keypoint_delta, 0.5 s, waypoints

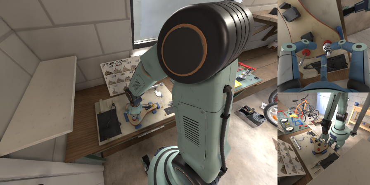R -22 613 297, 0 100 0, -54 0 -84, 41, tips 0 -28 132, 24 14 132, -25 14 132. Base. Head -22 51. Camera 709, 0 77 63, 100 0 0

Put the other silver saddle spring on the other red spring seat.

R607507656502500504497500496t500499500i501501500m499501500 E500500
